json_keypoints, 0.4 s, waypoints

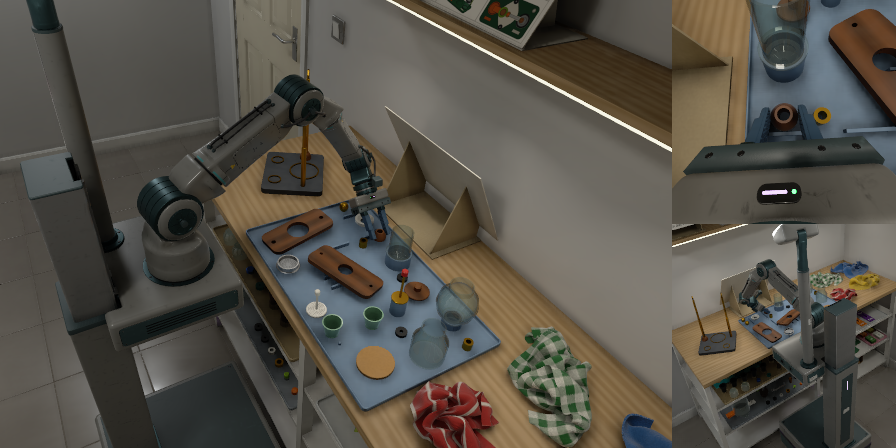R 630 -34 36, 1 -67 -74, -100 -1 0, 39. Base. Camera -140 -964 1024, 43 65 -63, 86 -51 7
{"arm": {"points": [629.1, 46.9, 124.3, 659.8, -33.5, 35.6, 600.6, -34.2, 35.6]}, "base": [0.0, 0.0, 0.000]}

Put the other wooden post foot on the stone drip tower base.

{"arm": {"points": [619.0, 70.5, 271.7, 649.5, -8.9, 182.8, 596.1, -11.3, 182.8]}}
